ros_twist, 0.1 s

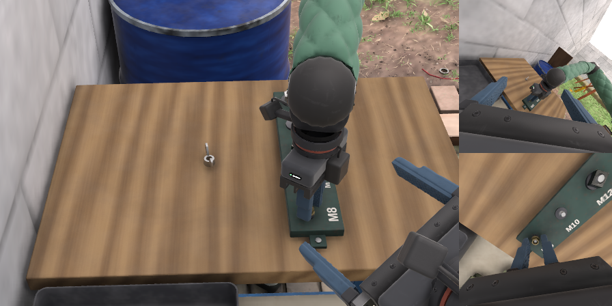R 676 -201 889, 0 0 -100, -73 -68 0, 23. L 726 32 1135, 26 -94 -23, -86 -33 40, 110. Camera 932 389 1575, -16 -72 -68, -97 24 -1

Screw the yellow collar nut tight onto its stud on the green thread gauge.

right_twist: {linear: {x: -0.001, y: -0.001, z: 0.007}, angular: {x: -0.01, y: 0.02, z: 2.07}}
right_gripper: {position: 0.023}
left_twist: {linear: {x: 0.000, y: -0.001, z: 0.000}, angular: {x: 0.00, y: 0.00, z: 0.00}}
left_gripper: {position: 0.110}
